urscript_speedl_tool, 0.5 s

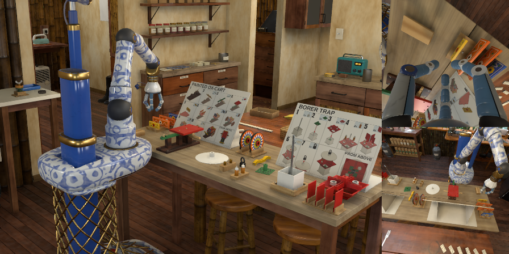R -203 615 2441, -1 100 -2, 71 3 70, 29, tips 0 -23 147, 19 11 147, -19 11 147. Base. Camera 751, 0 28 96, 100 -1 0

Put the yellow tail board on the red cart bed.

speedl(in_tool([0.000, 0.000, 0.000, 0.00, 0.00, 0.00]), a=5)
rq_move(202)
set_thumb([0.000, 0.000, 0.000])
set_index([0.000, 0.000, 0.000])
set_middle([0.000, 0.000, 0.000])
set_base([-0.001, 0.055, -0.001])
